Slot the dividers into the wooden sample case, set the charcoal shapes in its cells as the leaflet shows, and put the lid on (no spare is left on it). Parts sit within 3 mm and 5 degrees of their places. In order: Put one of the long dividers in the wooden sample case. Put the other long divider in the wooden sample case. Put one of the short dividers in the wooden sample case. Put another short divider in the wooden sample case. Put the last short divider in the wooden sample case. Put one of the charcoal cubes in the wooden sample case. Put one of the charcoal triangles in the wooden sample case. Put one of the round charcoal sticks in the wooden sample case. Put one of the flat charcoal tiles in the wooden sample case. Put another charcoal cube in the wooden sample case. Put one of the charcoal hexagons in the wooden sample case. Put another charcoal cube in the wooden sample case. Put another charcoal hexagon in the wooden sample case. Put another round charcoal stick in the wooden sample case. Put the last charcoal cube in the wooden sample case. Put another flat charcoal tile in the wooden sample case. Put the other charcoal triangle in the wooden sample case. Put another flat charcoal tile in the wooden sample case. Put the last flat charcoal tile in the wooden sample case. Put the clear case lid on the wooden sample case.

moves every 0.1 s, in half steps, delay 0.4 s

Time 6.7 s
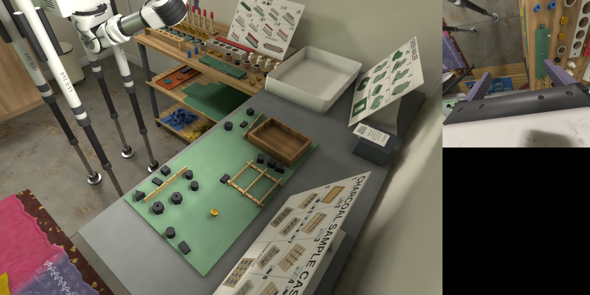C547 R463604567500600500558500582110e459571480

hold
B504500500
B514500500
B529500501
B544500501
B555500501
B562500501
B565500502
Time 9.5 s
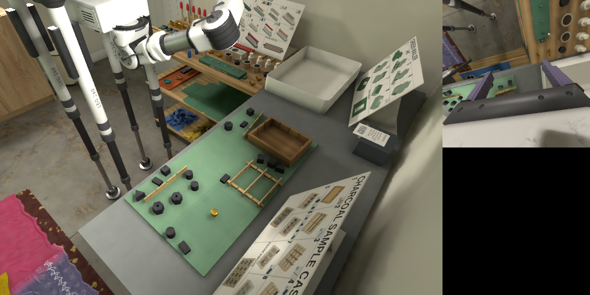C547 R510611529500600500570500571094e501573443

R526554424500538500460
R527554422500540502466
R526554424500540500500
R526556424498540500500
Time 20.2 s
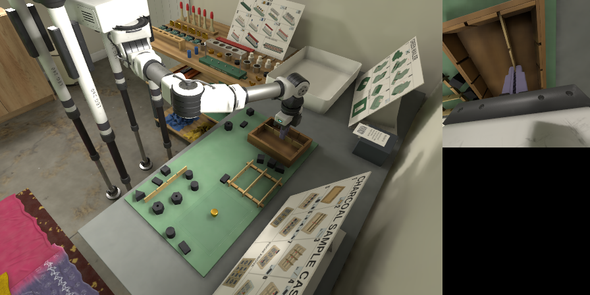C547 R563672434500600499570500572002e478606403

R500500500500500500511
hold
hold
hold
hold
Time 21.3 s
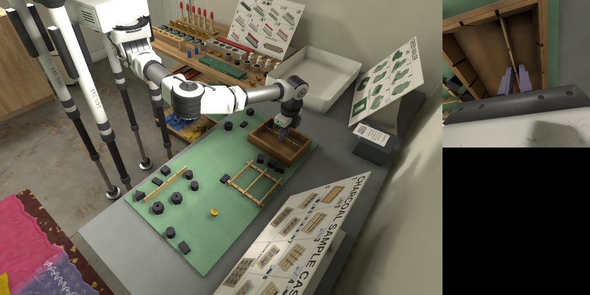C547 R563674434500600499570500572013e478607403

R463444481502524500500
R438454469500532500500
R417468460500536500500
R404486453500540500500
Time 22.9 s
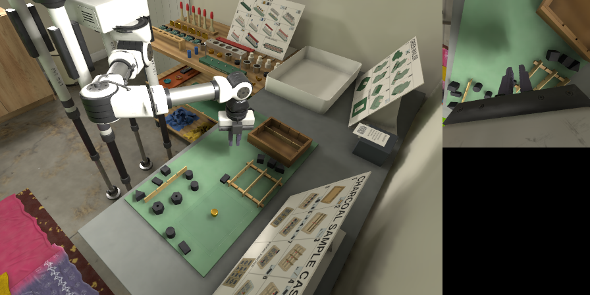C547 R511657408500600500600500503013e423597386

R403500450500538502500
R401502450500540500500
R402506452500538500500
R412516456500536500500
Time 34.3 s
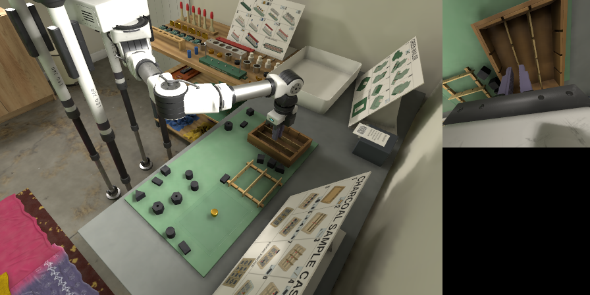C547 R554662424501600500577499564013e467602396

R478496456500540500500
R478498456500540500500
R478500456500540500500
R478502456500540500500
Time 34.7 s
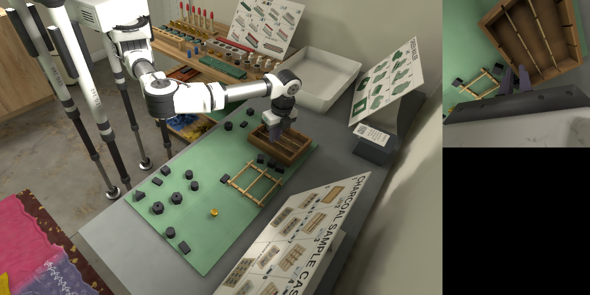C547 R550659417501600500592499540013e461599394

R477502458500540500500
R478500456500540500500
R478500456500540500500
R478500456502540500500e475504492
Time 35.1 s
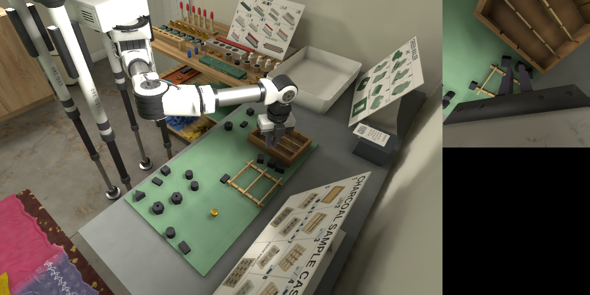C547 R546658407501600500599499512013e455599391

R477502458502540500500e475508492
R477504458500540502500
R479504458500540502500
R479510458500540500500
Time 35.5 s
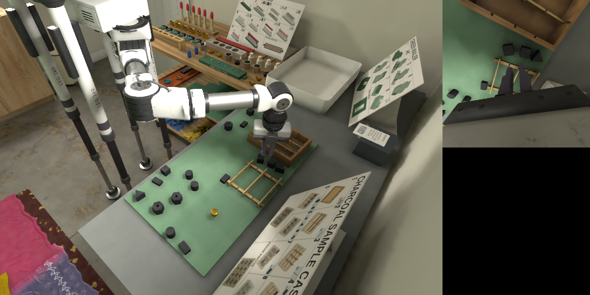C547 R541658398501600500599499484013e450598389

R479516458500538500500
R482522465498534500500
R486524472498528500500
R491518486500516500500
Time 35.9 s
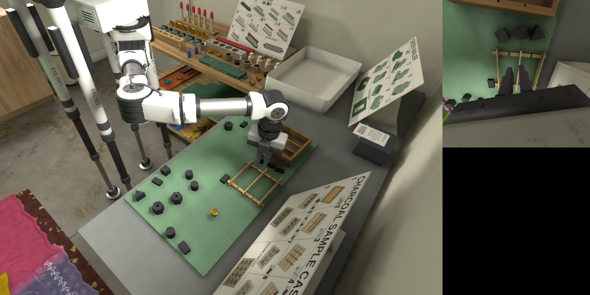C547 R537659390500600501590500457013e445599388

R497508495500506500500
R500500500
hold
hold
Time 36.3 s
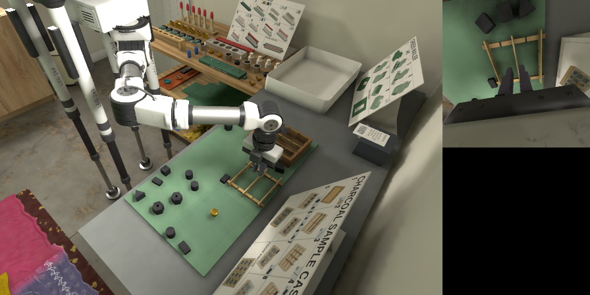C547 R533663383500600500577500436013e442601387

hold
R500516500
R500532500
R500544500
R500544500
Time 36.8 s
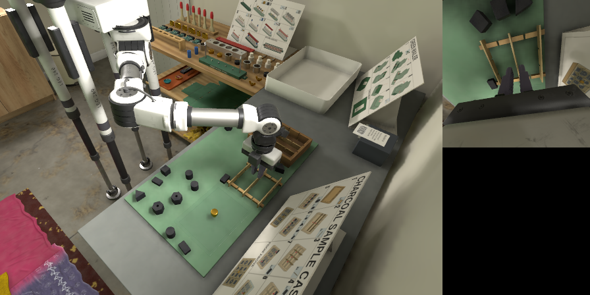C547 R533664382500600500575500434013e441601387

R500536500
R500526500
R500514500
hold
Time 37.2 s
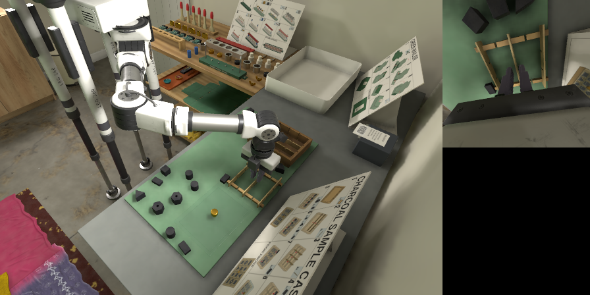C547 R533670382500600500575500434013e442604387

hold
hold
R500500500500500500487
hold
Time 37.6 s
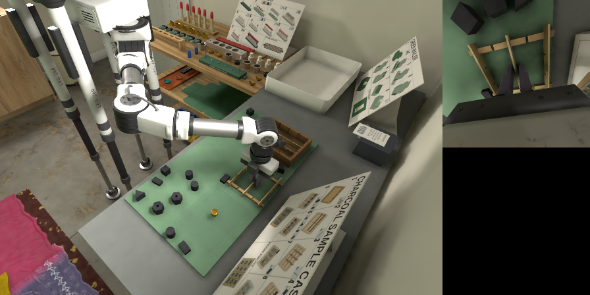C547 R533675382500600500575500434013e442607387

hold
hold
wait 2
R500490500
R500474500
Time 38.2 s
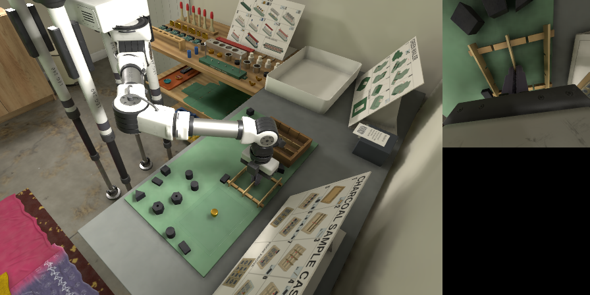C547 R533675382500600500575500434002e442607387

R500454500
R498438500
R508434510
R524438528500502502500
R544454549
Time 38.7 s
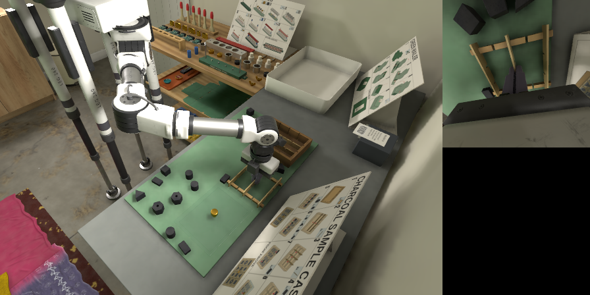C547 R533673382501600500575500434002e442605387

R559470565497502503500
R565486573
R566494577498502501500
R566500577498504501500
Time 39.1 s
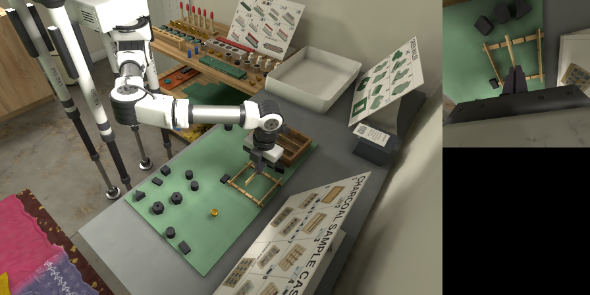C547 R534660384500600500575500434002e443599387

R566500577
R566502575496502501500
R563504572496502501500
R557512565498502501500
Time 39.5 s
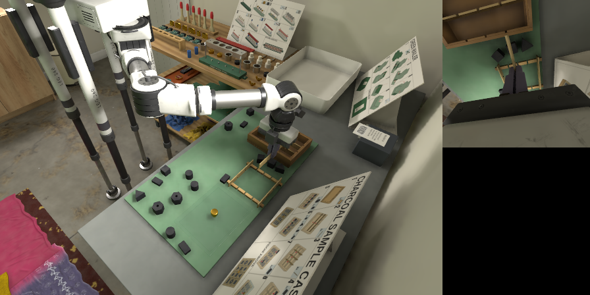C547 R547656398498600499574500433002e457596392

R545522552
R532526538
R521524524498500500500
R511518513
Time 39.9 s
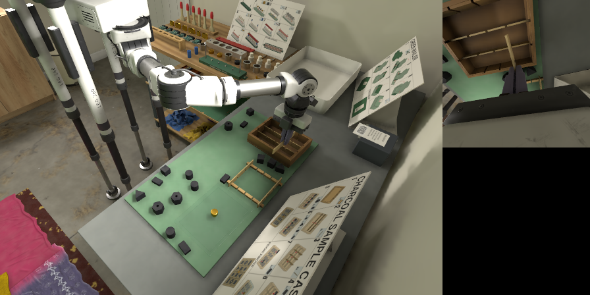C547 R560657414497600496573500431002e472596400

hold
hold
hold
hold
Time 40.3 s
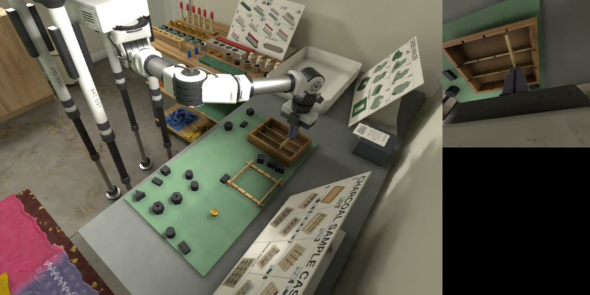C547 R567661422496600496572500431002e481598406

R498504500499500504500
R497506497497500503500
R499508498497500503500
R500508500
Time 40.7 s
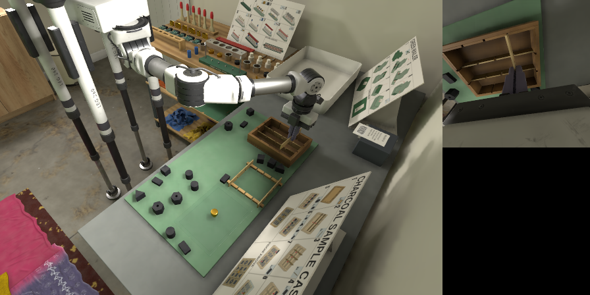C547 R568662423496600495572500431002e481599406

R500510502
R500510500
hold
hold
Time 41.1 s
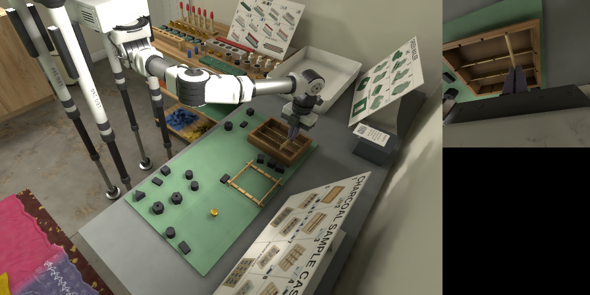C547 R568664422494600494572500431002e482599407

hold
R501502502
R503502505500500498500
R503504505503500497500
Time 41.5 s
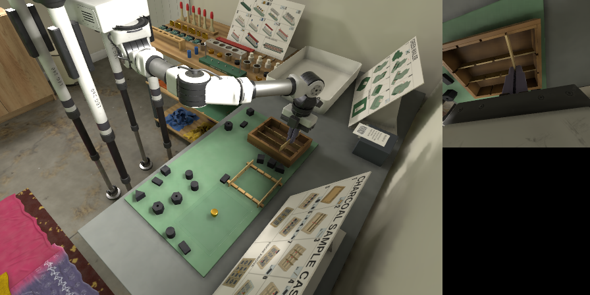C547 R567665422494600494572500431002e482600407

R501504502505500495500
R500506500508500494500
R500506500508500492500
hold
R500502500
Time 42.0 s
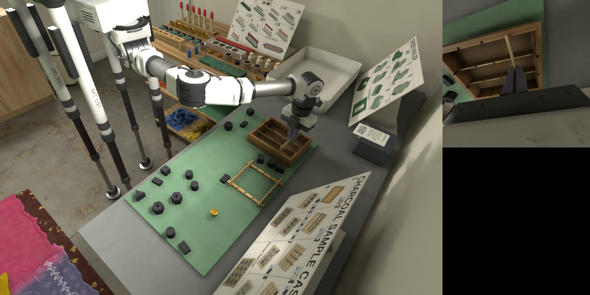C547 R568666423495600495572500431002e482600407

hold
hold
R498508500
R498516500500500502500
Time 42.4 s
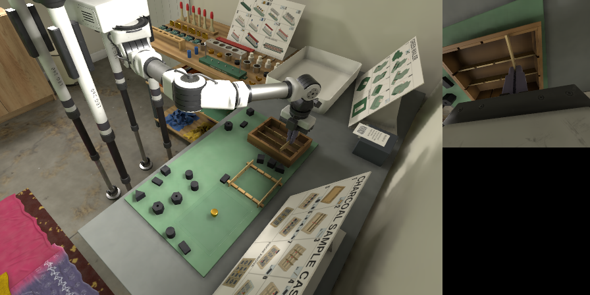C547 R568666423499600499572500431002e479602404

R499520498
R500518500
R500514500
R500512500
R500510500
R500510500
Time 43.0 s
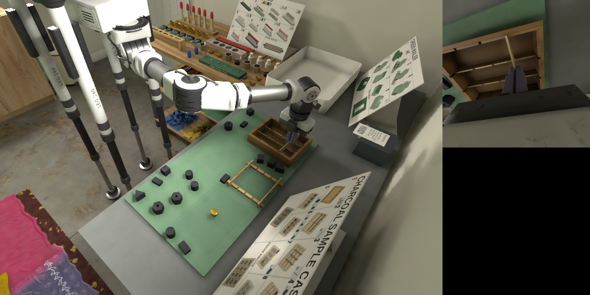C547 R568669423499600499572500431002e480603405

hold
hold
hold
R500504500
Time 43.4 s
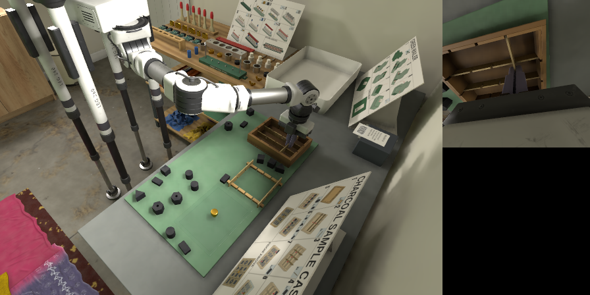C547 R568671423499600499572500431002e480604405

R500510500
R500512500
R500508500
R500508500
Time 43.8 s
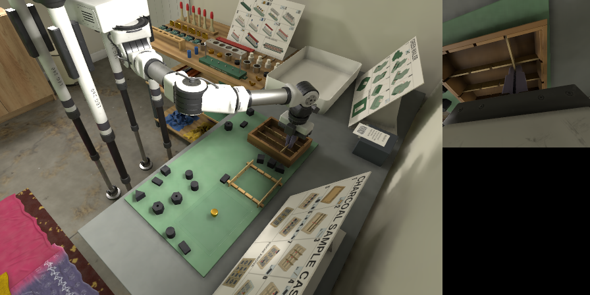C547 R568672423499600499572500431002e480605405

hold
hold
R500506500498500501511
hold
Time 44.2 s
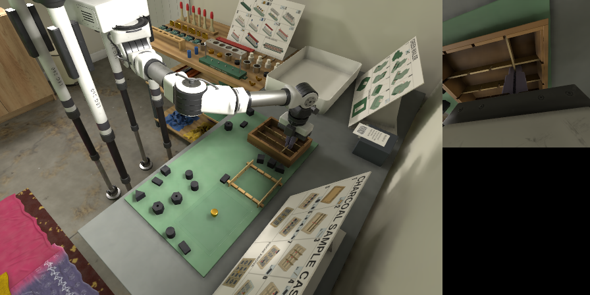C547 R568674423499600499572500431002e480606404

hold
hold
hold
hold
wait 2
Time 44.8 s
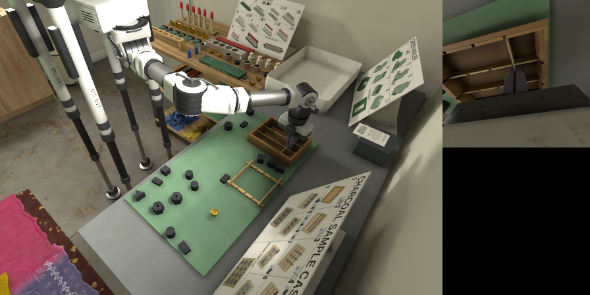C547 R568674423499600499572500431004e480605404

hold
R500486500
R500472500
R500456500
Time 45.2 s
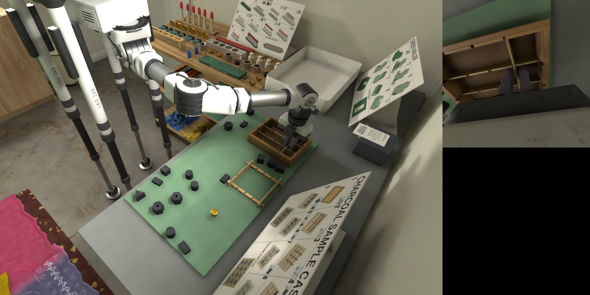C547 R568674423499600498572500431013e480606405

R496450499
R482446490e479482485
R463450475502500500500e461484472
R442462459502498500500e439480461
R426478449e421486452
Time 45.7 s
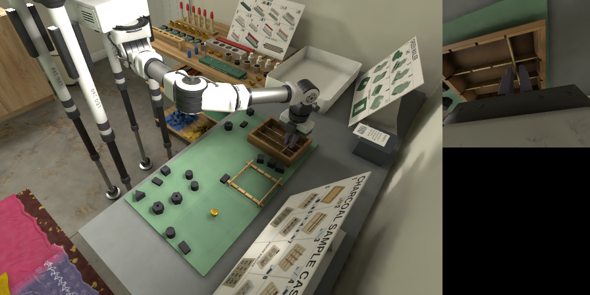C547 R568670423499600498572500431013e480603405

R417488443500498500500e413490453
R415496443502498499500
R415504443
R415500443502498500500
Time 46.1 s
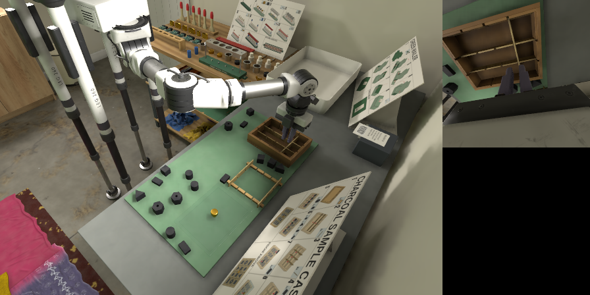C547 R561660418499600499573500431013e473599400

R415502443
R418504446500498500500
R429512452
R441520461502498500500
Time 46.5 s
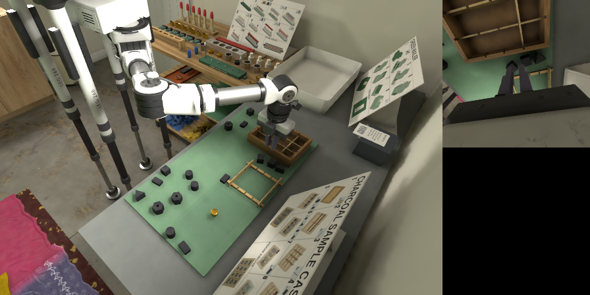C547 R544658407500600500573500432013e454598391

R459526472
R474526481
R486518490
R495506497
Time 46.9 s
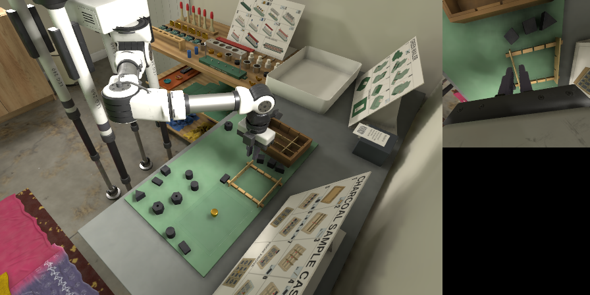C547 R527659396501600499574499433013e437598386

hold
hold
R500516500
R500532500
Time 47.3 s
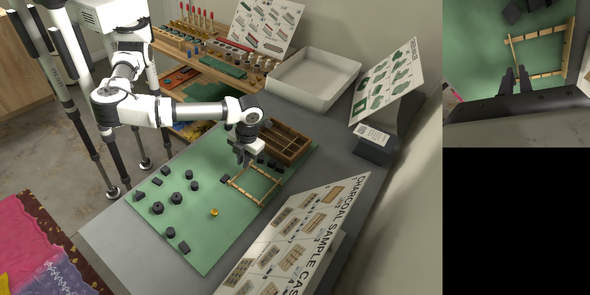C547 R521664392500600501575500434013e430600386

R500544500
R500542500
R500534500
R500526500
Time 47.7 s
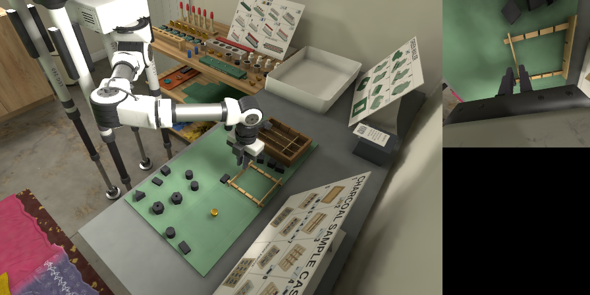C547 R521666392500600500575500434013e430600386

hold
hold
R500500500
hold
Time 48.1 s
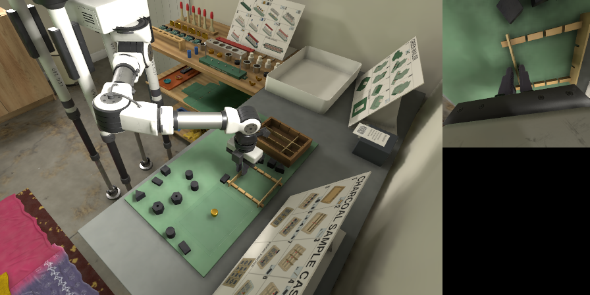C547 R521674392500600500575500434013e431604385

R500500500500500500487
R500500500
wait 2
R500498500
R500484500
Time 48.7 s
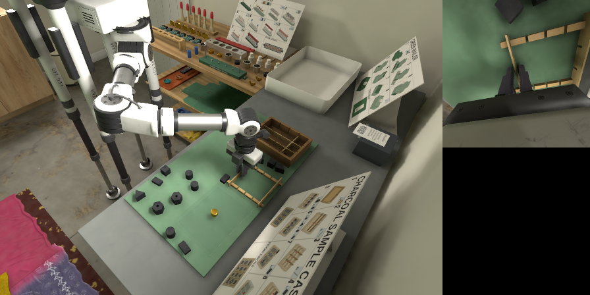C547 R521675392500600500575500434013e431605385

R500464500
R500444500
R503436503
R518436519
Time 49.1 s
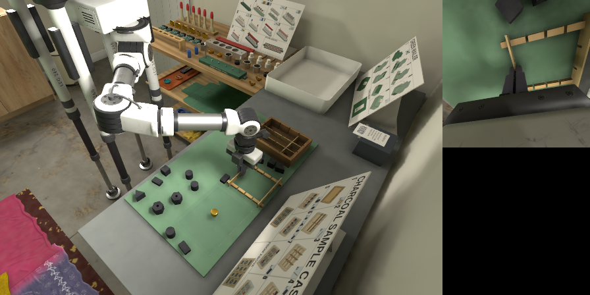C547 R521675392500600500575500434002e431605385

R536444537498502501500
R555462554497502503500
R567478565497502503500
R571492572498502501500e586502518
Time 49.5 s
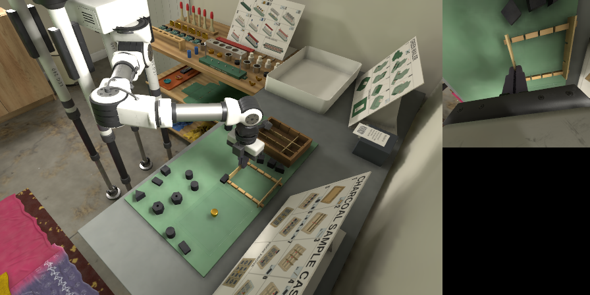C547 R522663392500600500575500434002e430600386

R573498573498502501500e585500524
R573500573498502501500e588502529
R572502570498502501500e586500535
R570502570498502501500e581500538
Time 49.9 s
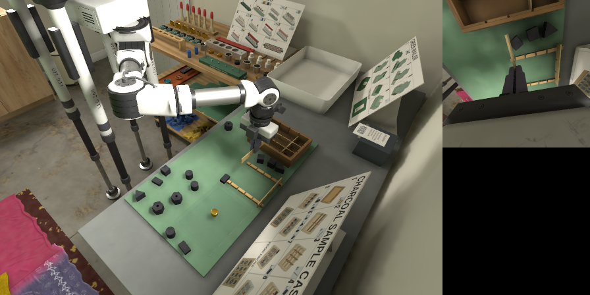C547 R533656404498600499574500433002e442595388

R565508565
R555514556498502501500
R543522543
R528524529498500500500
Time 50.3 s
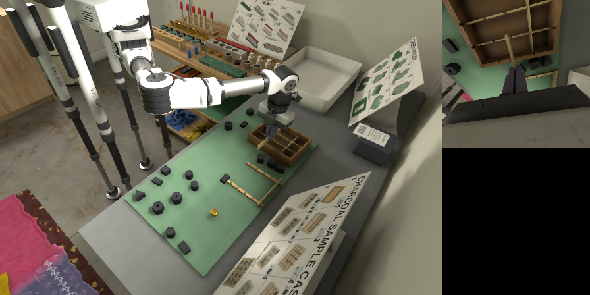C547 R548656418497600497573500431002e460595393

R517522516
R508514508
R503506503
hold
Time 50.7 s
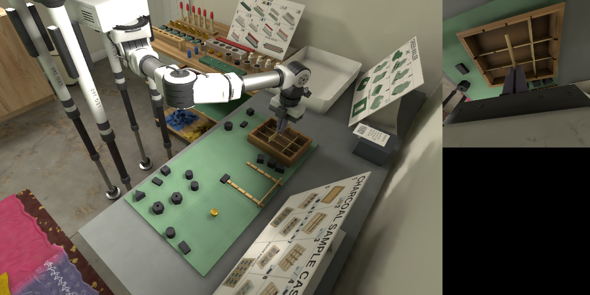C547 R558660429495600496572501431002e474597401

hold
R500502500500502500500
R500504500
R500506500
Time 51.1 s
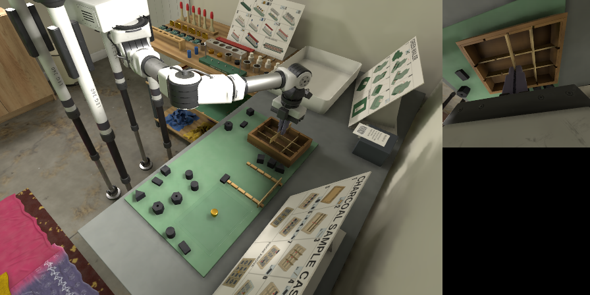C547 R560662430496600495572500431002e477598402

R500506500
R500508500
R500510500
hold
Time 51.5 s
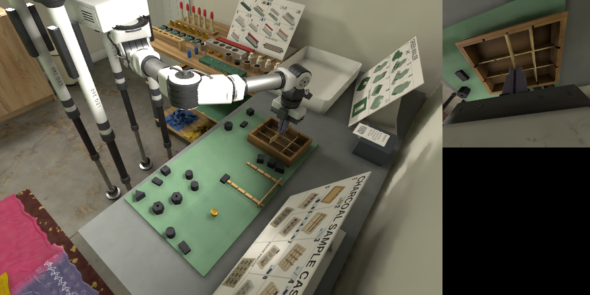C547 R560663430496600496572500430002e476598402

hold
hold
R502500500
R503502503500498500500
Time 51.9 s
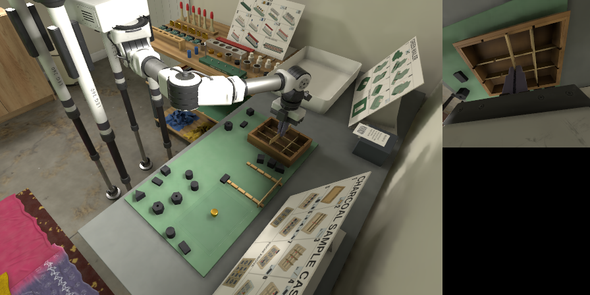C547 R560664430496600496572500430002e477599402

R501504502502498499500
R500506500505500495500
R500506500508500494500
R500506500508500494500
hold
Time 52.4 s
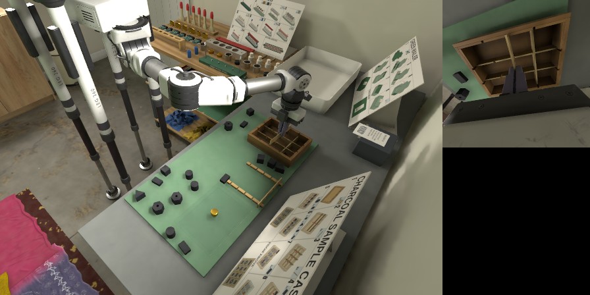C547 R560665431496600495572500431002e477599403

hold
hold
R500502500500500502500
R500500500497500503500
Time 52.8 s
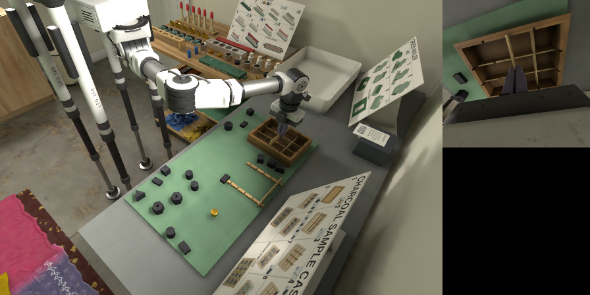C547 R560665431500600500572500431002e475601401

R500496500
R502494500498502500500
R502496500503502497500
R500502500505502495500
R500506500508500494500
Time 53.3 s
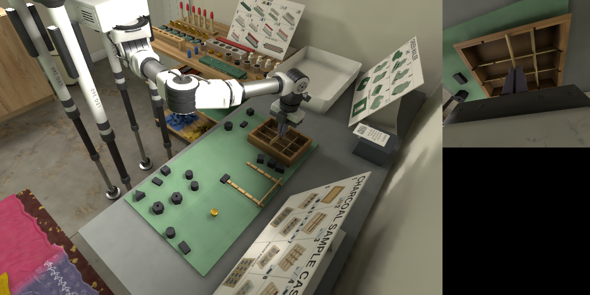C547 R560666431498600499572501431002e475601401

R500506500506500493500
R500504500505500495500
hold
hold
